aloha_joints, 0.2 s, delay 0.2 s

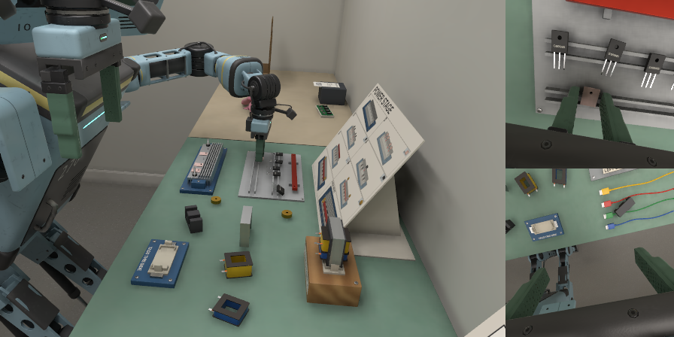R joints 34 126 30 106 -44 107 -149, 339 -382 343, 0 0 -100, 0 -100 0, 110. L joints 127 53 -99 102 -87 85 -136, 518 288 25, 0 0 -100, -8 -100 0, 28. Torso joints 363. Base. Camera 557 -830 523, -5 90 -44, 100 7 5
[2.217, 0.923, -1.733, 1.786, -1.511, 1.492, -2.366, 0.25, 0.598, 2.191, 0.523, 1.845, -0.773, 1.867, -2.592, 1.00, 0.363, 0.000, 0.000, 0.000]

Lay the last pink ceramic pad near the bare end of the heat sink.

[2.214, 0.923, -1.735, 1.787, -1.514, 1.488, -2.365, 0.21, 0.596, 2.192, 0.523, 1.844, -0.773, 1.867, -2.592, 1.00, 0.363, 0.000, 0.000, 0.000]
